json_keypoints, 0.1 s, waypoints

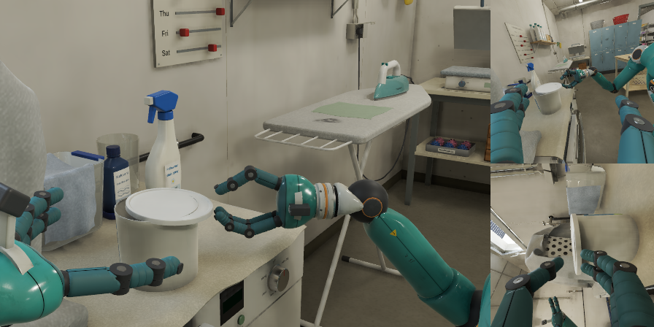R 586 -108 130, 79 61 2, 1 2 -100, 25, tips 0 -21 145, 12 20 146, -12 20 146. L 482 234 229, 11 -99 -7, -97 -9 -22, 126, tips 0 75 145, 12 -74 147, -12 -74 147. Camera 102 562 452, 53 -80 -30, -83 -55 0
{"right": {"points": [491.0, -180.8, 127.7, 585.7, -108.1, 152.6, 586.3, -107.2, 108.1], "thumb": [0.0, -21.4, 145.4], "index": [11.5, 20.3, 146.4], "middle": [-11.5, 20.2, 146.4]}, "left": {"points": [469.2, 353.5, 237.4, 411.2, 227.9, 212.8, 553.0, 241.0, 245.4], "thumb": [0.0, 75.2, 145.4], "index": [11.5, -74.1, 146.5], "middle": [-11.5, -74.1, 146.5]}}

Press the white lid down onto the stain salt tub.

{"right": {"points": [493.4, -182.8, 148.4, 589.2, -109.2, 165.7, 587.7, -110.1, 121.7], "thumb": [0.0, -21.6, 145.4], "index": [11.5, 19.4, 146.5], "middle": [-11.5, 20.3, 146.4]}, "left": {"points": [469.3, 353.5, 237.4, 411.3, 227.9, 212.7, 553.1, 241.0, 245.3]}}
